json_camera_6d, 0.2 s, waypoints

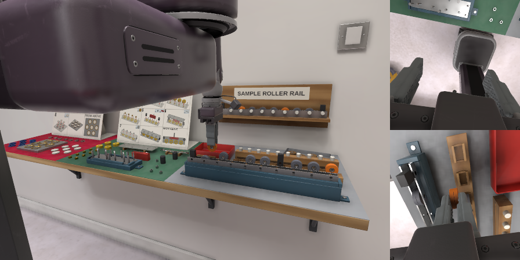R 60 39 763, 3 97 23, 41 -22 88, 12. L -305 -144 701, 4 97 23, 91 6 -40, 94. Base. Camera 326, -4 -97 -24
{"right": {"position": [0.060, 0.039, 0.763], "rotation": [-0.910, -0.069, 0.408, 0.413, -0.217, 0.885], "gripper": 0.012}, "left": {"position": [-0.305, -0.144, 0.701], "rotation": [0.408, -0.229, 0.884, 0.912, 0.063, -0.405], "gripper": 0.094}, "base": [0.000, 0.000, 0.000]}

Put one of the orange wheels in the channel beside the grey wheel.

{"right": {"position": [0.066, 0.039, 0.722], "rotation": [-0.910, -0.067, 0.408, 0.414, -0.129, 0.901], "gripper": 0.000}, "left": {"position": [-0.305, -0.144, 0.701], "rotation": [0.408, -0.231, 0.883, 0.912, 0.064, -0.404], "gripper": 0.094}, "base": [0.000, 0.000, 0.000]}
